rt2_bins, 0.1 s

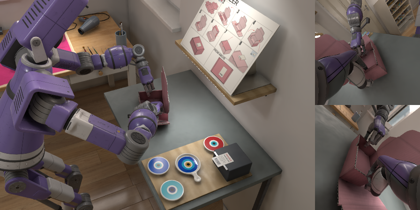R 541 -33 815, 32 -1 -95, 58 79 19, 0, tips 16 42 106, 18 56 109, 6 46 60, -10 43 56. L 563 136 845, 12 -17 -98, 18 97 -14, 13, tips 15 -26 124, 15 -66 125, 6 -44 73, -10 -40 65. Base. Camera 45 -1029 1891, 33 67 -66, 90 -44 0

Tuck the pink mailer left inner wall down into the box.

0 128 128 128 128 128 128 255 128 128 128 128 128 128 128 128 128 128 128 128 128 128 126 126 128 125 238 129 120 126 129 135 126 128 128 126 128 128 126 128 128 128
